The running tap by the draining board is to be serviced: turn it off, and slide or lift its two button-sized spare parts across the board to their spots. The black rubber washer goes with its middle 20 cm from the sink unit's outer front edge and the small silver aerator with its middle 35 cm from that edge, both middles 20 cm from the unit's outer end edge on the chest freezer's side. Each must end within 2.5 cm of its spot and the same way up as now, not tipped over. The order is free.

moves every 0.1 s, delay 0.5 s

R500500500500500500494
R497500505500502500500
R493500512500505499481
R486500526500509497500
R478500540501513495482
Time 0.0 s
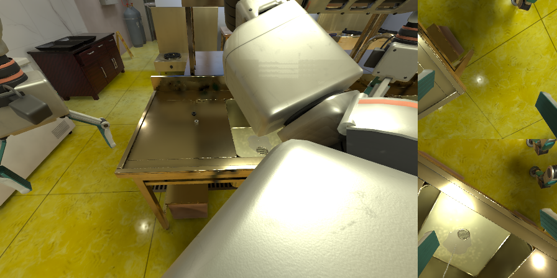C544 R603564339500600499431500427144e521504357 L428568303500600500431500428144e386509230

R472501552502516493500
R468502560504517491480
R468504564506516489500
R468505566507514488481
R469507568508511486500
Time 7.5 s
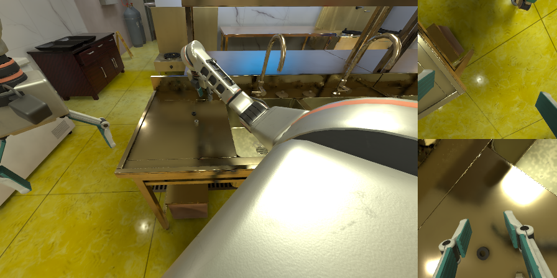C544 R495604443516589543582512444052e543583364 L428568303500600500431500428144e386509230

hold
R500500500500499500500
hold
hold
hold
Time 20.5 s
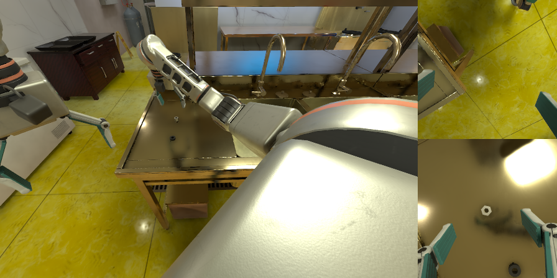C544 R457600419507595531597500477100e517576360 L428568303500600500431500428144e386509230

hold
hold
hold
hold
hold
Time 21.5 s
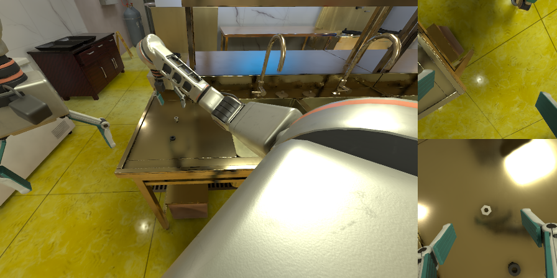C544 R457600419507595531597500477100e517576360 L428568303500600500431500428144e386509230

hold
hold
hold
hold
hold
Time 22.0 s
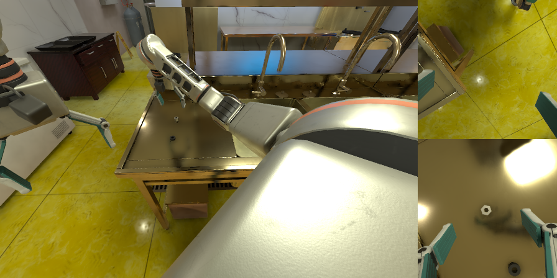C544 R457600419507595531597500477100e517576360 L428568303500600500431500428144e386509230

done
